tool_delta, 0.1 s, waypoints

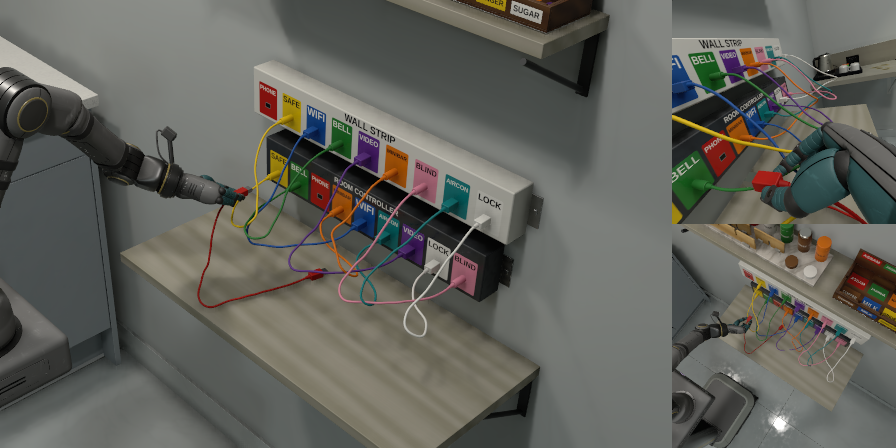R -156 965 1548, 62 50 60, 69 0 -72, 6, tips 13 26 104, 13 50 106, 6 37 53. Base. Camera 1139, 2 55 83, 100 -3 0

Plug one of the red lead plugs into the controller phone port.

R519541572498507501494t501514495i502486495m500501499 B500500500
